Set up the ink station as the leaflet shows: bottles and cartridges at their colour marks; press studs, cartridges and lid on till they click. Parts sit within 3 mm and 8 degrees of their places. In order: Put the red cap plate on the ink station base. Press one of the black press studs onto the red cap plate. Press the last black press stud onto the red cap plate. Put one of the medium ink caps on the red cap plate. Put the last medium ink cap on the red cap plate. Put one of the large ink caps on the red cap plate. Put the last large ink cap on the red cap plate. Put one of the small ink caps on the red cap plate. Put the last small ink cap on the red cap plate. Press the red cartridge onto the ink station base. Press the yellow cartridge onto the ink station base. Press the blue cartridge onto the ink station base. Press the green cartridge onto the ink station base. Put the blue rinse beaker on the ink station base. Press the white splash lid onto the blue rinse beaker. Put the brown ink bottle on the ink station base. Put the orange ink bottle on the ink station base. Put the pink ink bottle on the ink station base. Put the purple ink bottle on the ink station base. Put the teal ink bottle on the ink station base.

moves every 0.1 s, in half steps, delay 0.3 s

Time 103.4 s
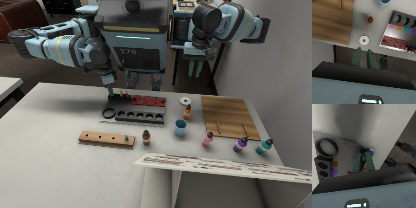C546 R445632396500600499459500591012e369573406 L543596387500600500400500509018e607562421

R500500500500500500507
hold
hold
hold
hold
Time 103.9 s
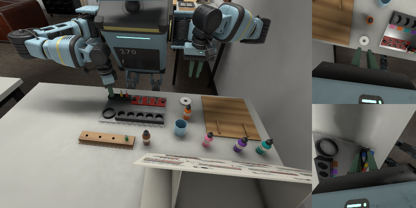C546 R445632396500600500459500591019e369573406 L543596386500600500400500509018e607562421

R500486500 L487488490500500500510
R500470500 L471476478
R498456498e498472504 L447476461
R498450498e501466504 L427484444
R494440499500498500500e497462508 L416492435
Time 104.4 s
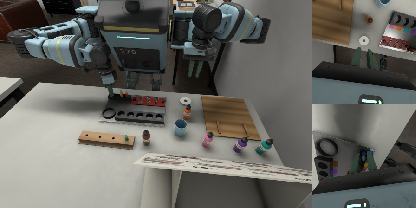C546 R445629396500600499459500591019e369571406 L540593384500600500400500509028e605560418

R488430500500494500500 L412498434
R469422504500486500500 L410502434
R451418508500478500500 L410504434
R430430509500470500500 L410508434e410488450
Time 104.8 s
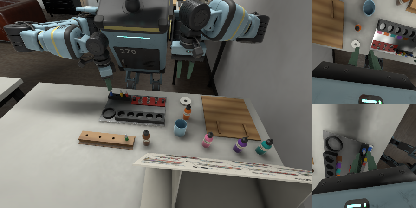C546 R444618396500600499458500591019e368564408 L525591373500600501400500509028e589555403

R418446508500466500500 L410512432
R414462509500464500500 L412516432
R416474509500462502500e440508561 L412524432
R416482509502462502500e446510562 L414532434
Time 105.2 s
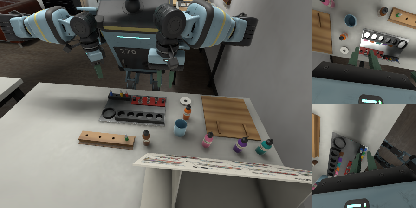C546 R432602397500600499442501581019e357559418 L506592359501600501400501509028e569553392

R414486509500464502500e449516564 L417540437
R414490509500464502500e449520568 L423552442
R414496511500462502500e459520565 L430566447
R416498509500462500500e463522566 L445580457
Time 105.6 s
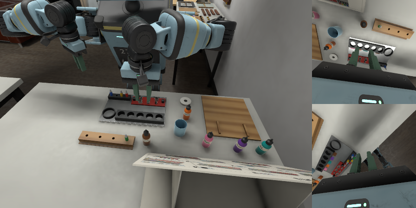C546 R412596400500600500420500560019e344562431 L486598343501600501400500509028e548556385

R416502509500462500500e467520568 L462588467
R416508509500464502500 L479578479
R420512510500466502500 L491558491
R438520508500472502500 L498530498
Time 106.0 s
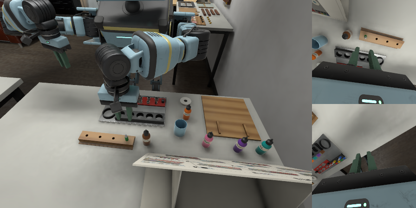C546 R395596402501600500408501539019e336567446 L474612334501600501400501509028e531564383

R461524505500482502500
R482518502500492500500
hold
hold
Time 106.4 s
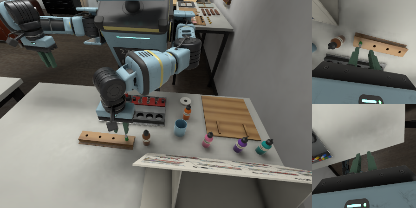C546 R380600404500600500401500516019e332571458 L472622332501600500400501509028e530568382

R500500500500500502500 L500500500
hold
L502502500
L510508497
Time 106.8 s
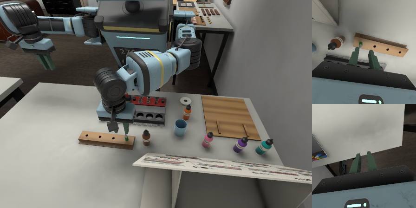C546 R379601404500600500401500515019e331571459 L472622332501600500400501509028e530568382

L517518494
L515526496
L510530499
L504532499
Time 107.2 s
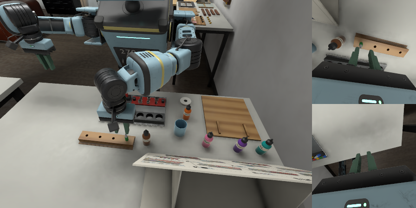C546 R379601404500600500401500515019e331571458 L474623332501600500400501509028e532569382

L500532498
L500528500
L500524500
L500514500
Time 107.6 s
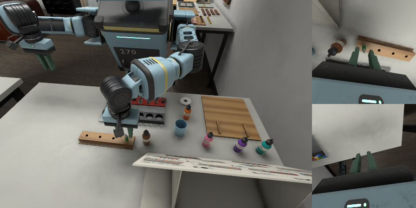C546 R379601404500600500401500515019e331571458 L475631331501600500400501509028e533573382

hold
hold
L500500500500500500472
hold
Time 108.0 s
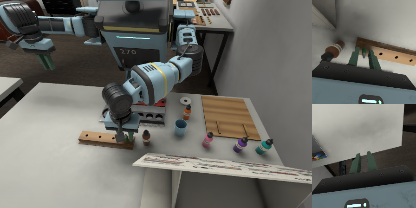C546 R379601404500600500401500515019e331571458 L475634332501600500400501509028e533574381

hold
hold
hold
hold
